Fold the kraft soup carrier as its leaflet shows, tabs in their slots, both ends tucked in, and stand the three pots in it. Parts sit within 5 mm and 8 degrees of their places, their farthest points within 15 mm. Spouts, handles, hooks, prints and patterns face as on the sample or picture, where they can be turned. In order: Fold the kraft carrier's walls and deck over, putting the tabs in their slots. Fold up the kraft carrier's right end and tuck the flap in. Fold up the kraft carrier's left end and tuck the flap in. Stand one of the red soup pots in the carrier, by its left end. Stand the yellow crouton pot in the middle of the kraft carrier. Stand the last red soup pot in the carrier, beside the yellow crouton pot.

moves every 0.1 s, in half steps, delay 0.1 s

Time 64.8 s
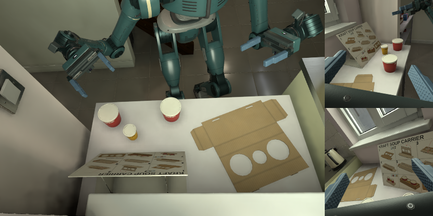C562 R434631344563510423424529442110e422680432 L558638367409513461466531589110e597687437

hold
B500498494
B501494480
B501489463
B501485448
B501482439
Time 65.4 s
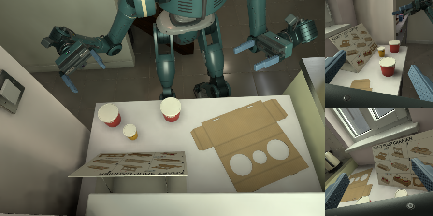C562 R423631349557510419420529448110e418680436 L548638363406513468473531591110e594687431

B501481439
B501483446
B501488459
B501494476
hold
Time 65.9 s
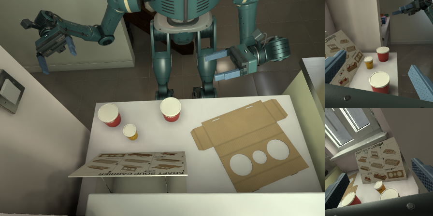C562 R395631368541510409412529464110e407680455 L521638357402513486491531594110e578687415

hold
hold
hold
hold
E509498
E532492
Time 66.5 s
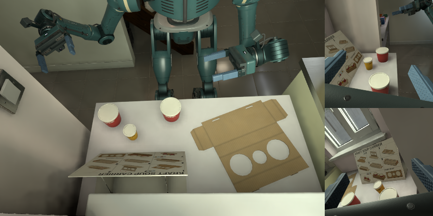C562 R395631368540510409411529464110e407680456 L521638357402513486491531595110e577687414

E564485
E588479
E595478
E578482
hold
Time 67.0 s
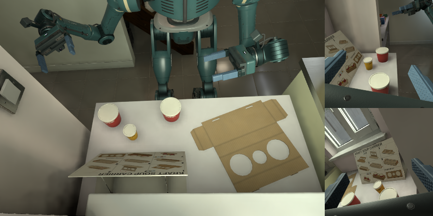C562 R395631368540510409411529464110e407680456 L521638357402513486491531595110e577687414

hold
hold
hold
hold
hold
hold
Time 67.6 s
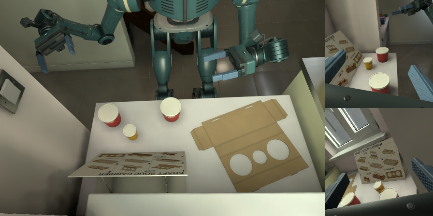C562 R395631368540510409411529464110e407680456 L521638357402513486491531595110e577687414

hold
L496502498504502500500
L488504493510504499500
L479508489516506495500
L469514482525508492500e508484468
L459520479533508488500e513478459
L454526475539508485500e513472451
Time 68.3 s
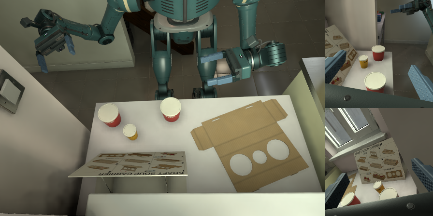C562 R395631368540510409411529464110e407680456 L517640355402517493496520598110e578685409

L450534471544508477500e512464445
L452546469550504471500e514456441
L456558465555498464500e514452441
L465570460555490456500e516446439
L479578453555482450500e518438439
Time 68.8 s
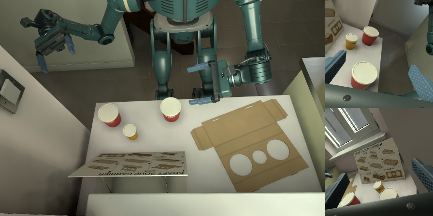C562 R395631368540510409411529464110e407680456 L504651347408539509500477597110e581675394

L500586446554472445500e520432441
L522588437550462441500e520426445
L549586431546454437500e519424451
L575580425540446437500e519422457
L597568420532438440500e520424465
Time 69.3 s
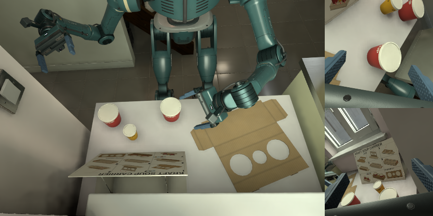C562 R395631368540510409411529464110e407680456 L506673332435574515454446571110e585657379

L618552418526432444500e522422471
L632536420520430447500e520426477
L639520427511432451500e517432481
L638504437507436456500e517440489
L632492447502440464500e516448493
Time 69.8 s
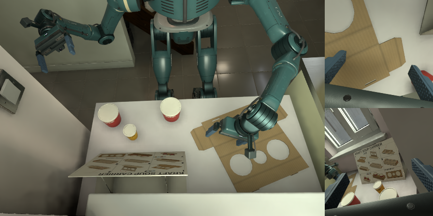C562 R395631368540510409411529464110e407680456 L538686311473596507405472514110e590637372

L617484458500448470500e512454495
L598482468498458476500e510462495
L574484479497468482500e508474499
L547488487499480488500e504486502
L522494493498490494500e502492500
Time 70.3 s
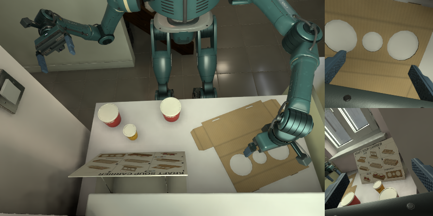C562 R395631368540510409411529464110e407680456 L567682301497600500404498471110e594626371

hold
hold
hold
R533512490500490506460 L500518500500502500485
R567526480501480510460 L500538500
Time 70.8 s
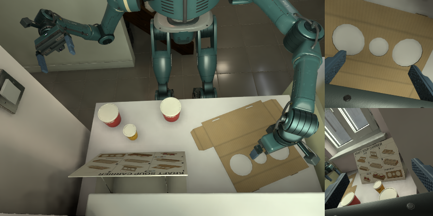C562 R396631368541510409411529464110e407680456 L570682300500600500406500466110e594625371

R586534474501474512460 L498550500
R590536472501472514460 L498544500
R594536472499472516460 L498526500
R594536474501472516466 L500510500
R594536474501470514500
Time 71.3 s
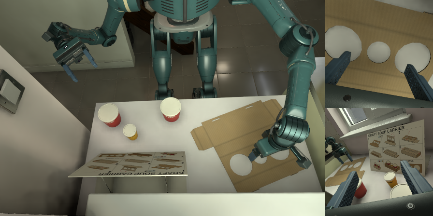C562 R420640361560517422420518443070e409681454 L570691300500600500406500467095e593629371

R592538474501470514500e500504470
R592538474501472516500e500504464
R592538474501472516500
R592538474501472516500
R590538474501472514500
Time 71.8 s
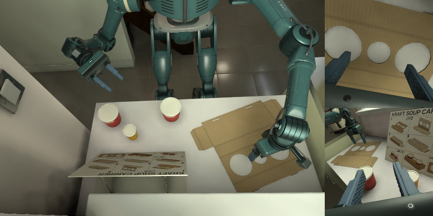C562 R445650354576527440436508423049e409682446 L570691300500600500406500467095e593629371

R588538474501472514500
R588538474501472514500e508498438
R588538474501472516500e516500433
R588538474501472516500
R588538474501472514500
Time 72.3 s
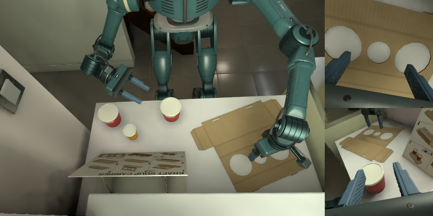C562 R469660347584538462458501409049e410681431 L570691300500600500406500467095e593629371

R588538474501472514500
R588538472501472514500
R586538472499472516500e549490427
R586536472499472516500e555488429
R586536474501472514500e557482430
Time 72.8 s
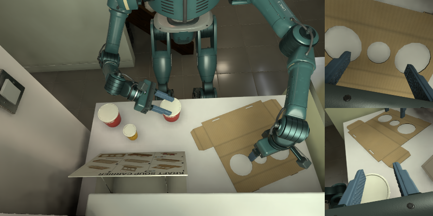C562 R493670340585550485484497401049e419679411 L570691300500600500406500467095e593629371

R586536474501474514500e559476432
R584538473501474516500e564470434
R584538471501472516500e570464435
R584536471501472514500e576458437
R584536471499472514500
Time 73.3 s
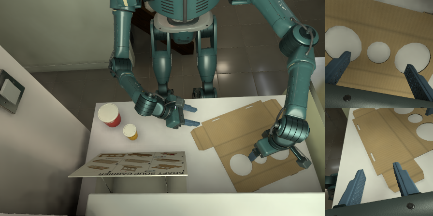C562 R516680333579561508511498401049e436672393 L570691300500600500406500467095e593629371

R582536471499474514500
R576532473499476514500
R566528476499478512500
R541516487499488508500
R514506495
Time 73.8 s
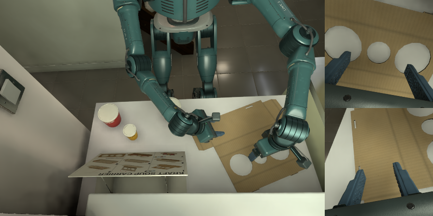C562 R537688327567570525535500406049e459655379 L570691300500600500406500467095e593629371

hold
R498500498500500500500
hold
hold
R506520504 L500520500
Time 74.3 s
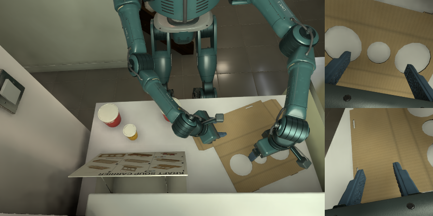C562 R537689326566571525535500406049e462652378 L570691300500600500406500467095e593629371

R511540511 L498542502
R511548511500498500500 L498550502
R507544509 L500544500
R504538504 L500538500
R502534502 L500532500
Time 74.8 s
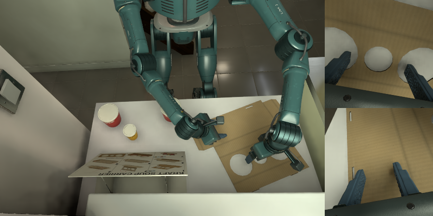C562 R539698328566571525536500407049e464654379 L570701300500600500406500467095e591633371

R498524500 L500518500
R498524500
L500514500502500502500
hold
hold
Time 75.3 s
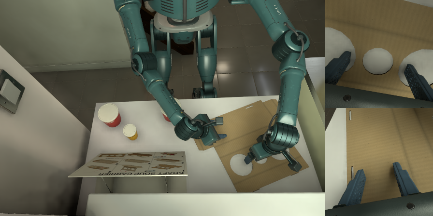C562 R540699328567570525536500407049e465654379 L570703300501600500406501467095e589635371

R498508500 L502508498500500502480
R498494498 L502504498
R498490498 L502502498
hold
hold
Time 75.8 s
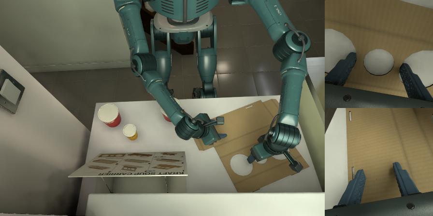C562 R539698328566571525536500407049e465654379 L570703300500600500406500467078e589635371

hold
R507500513 L503500512500500502497
R516500527 L512500525
R520500533 L520500531
R518502529e501526518 L518498529500500500497
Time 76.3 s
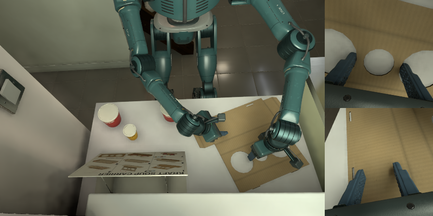C562 R541697332566571525536500407049e463657380 L572703303500600500406500467078e594635373

R511516519 L511498519
R503526508 L506498506498500500500
R500520500 L502494500492500497497
R498520500 L500488500486500495500
L498480502476500492500
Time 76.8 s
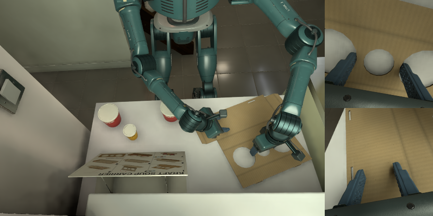C562 R543699335567570525536500407049e464660383 L574702307502600496406500467077e601635376

L498472504471500490500
L498468506467500490500
L495468508467500490500
L493466512465502490500
R498520500 L493466512465502490500
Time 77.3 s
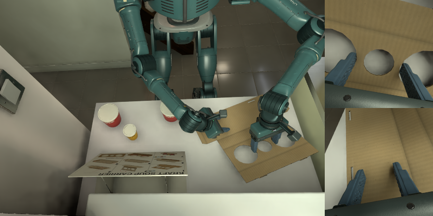C562 R543699335567570526536500407049e464660383 L574695308513594467406501466077e612632383

L491468515467502490500
L491470515467502490497
L491472517467502490500
L489472521469502490500
L486470527478502495500e515492513
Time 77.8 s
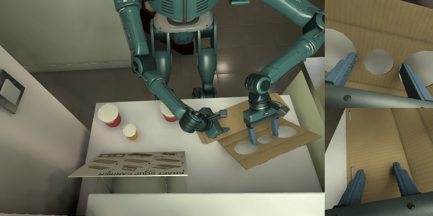C562 R543699335567570526536500407049e464660383 L572688312523576439406501465077e618632389

L484468535492504499500
L481470541
L481476547
L481482547500502500497
L481490545500502500497
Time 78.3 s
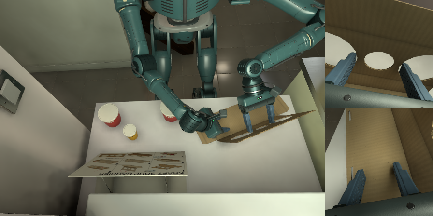C562 R543699335567570526536500407049e464660383 L569680322524571433406500466077e621631392

L484496537502502500497
L488500531502502500497
L491502519502502500497
L495504508502500500520
hold
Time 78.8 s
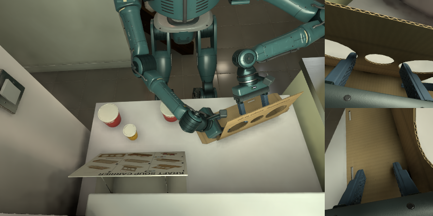C562 R543699335567570526536500407049e464660383 L566678330524570433406501467077e622631393

hold
hold
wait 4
L502502496
hold
hold
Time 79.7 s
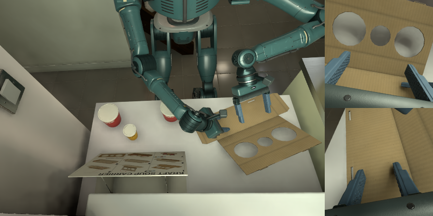C562 R543699335567570526536500407049e464660383 L565679330524571433406501467097e622631392

hold
R498504500 L500496470502516500460
R496490498 L498490442502532500460
R483486489 L497486432502538500460
R467488480500498498500 L494486433502538500460e506478502
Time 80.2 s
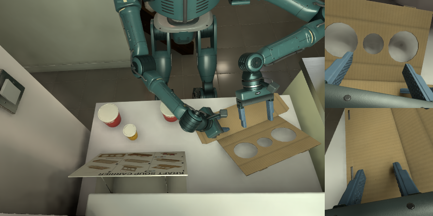C562 R543697335566571525536500407049e463661383 L565678322514572432402501481083e623630394

R458498475 L494486433504538498460e504474498
R461504477 L494486435504540498460
R475510486500500498500 L494486435502540500463
R490518495 L496486436502538500500
R498514500 L496486436502538498500
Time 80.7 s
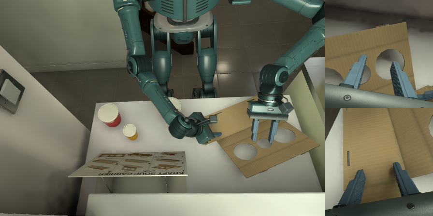C562 R534698330567569526537500407049e460658381 L564674304490574433401501516038e623625393

R500506500 L496486438502538498500
L496488438502538498500
L496486436502538498500
L498486436502538498500
L498488438504538498500
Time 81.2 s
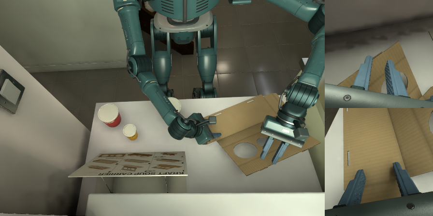C562 R534699330567569526537500407049e460658381 L563670287469576442413501549024e617623385

L498490442502536498500
L497490450502532500500
L500494470500520500500
hold
hold
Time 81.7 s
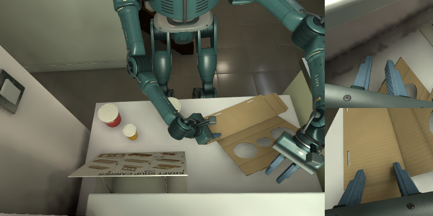C562 R534699330568569526537500407049e460658381 L562668275455577454428500570024e601624374

hold
R500516500 L502526494500506500500
R500526502 L503548492500514500500
R498528502 L500558498500516500500
R496528502 L496548504500514498500
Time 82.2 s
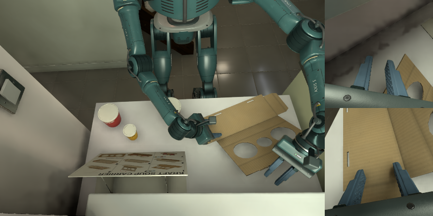C562 R535699330568568526537499407049e460658381 L563674274452576456433500574024e598627373

L491518515500512498500
L488484527500508500508
L488462535500508500500
L485458541502512500517
L474450556504520500500
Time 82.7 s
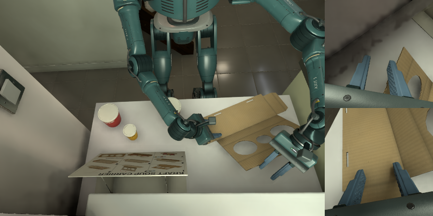C562 R535699329569568527537499407049e460658381 L561671280449576460440502580035e602628375

L463444574504524500511
L458446589504526498500
L453460599504528498510
L455474601502524500500
L455482601500518500500e545488541
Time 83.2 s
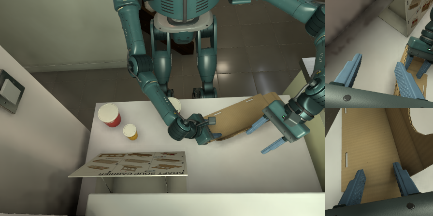C562 R535699329569568527537499407049e460658381 L551657301442577472458501591059e614622383

L457500603502512500500e543492543
L459518602e539500543
L464540596
R498528502499500508500 L466556590
R498528500495502518500 L471574580
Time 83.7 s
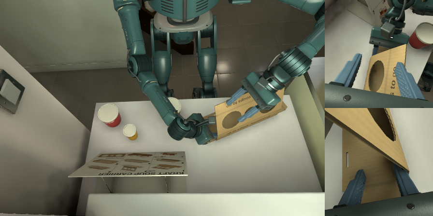C562 R534699330569568527537500407048e460658381 L540660328440576476464501593059e624622394

R500528500490502527500 L473586570
R500528500492500524500 L480594555
L485596539
L492588524
L497576510e494520498
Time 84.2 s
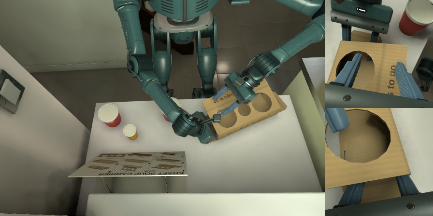C562 R535699330561575524536500407048e461657380 L534681344440576476464500593059e628628399

L502564498
L505554492
L505540490500500498460
L505530492500500496460
R498526500497500510500 L505524492500500496460
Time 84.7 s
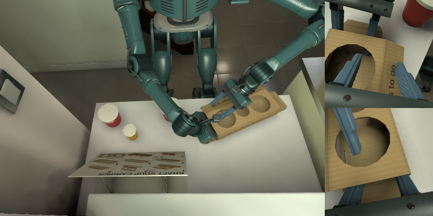C562 R535699330562575524536500407048e461657380 L534691344439576477464499593060e627632399

hold
hold
hold
L507518486496498496460
L507514482494496496460
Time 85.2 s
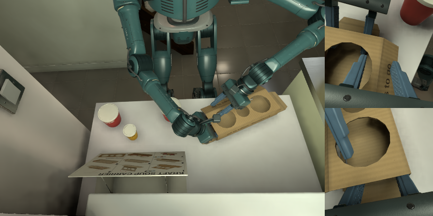C562 R535699330562575524536500407049e461657380 L533693346438576479465497594039e627633399

L507512482496498496490
L505510488496500496490
L505510490496500496490
L505510488496500496490
R498528502 L503506492498502498490
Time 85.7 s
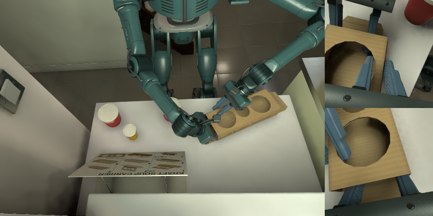C562 R535699330562575524536500407049e461657380 L534693344440576477463499593021e626633399

L503506492498502498490
L502506494498502498491
L502506494498502498492
L502506494496502498492
hold
hold
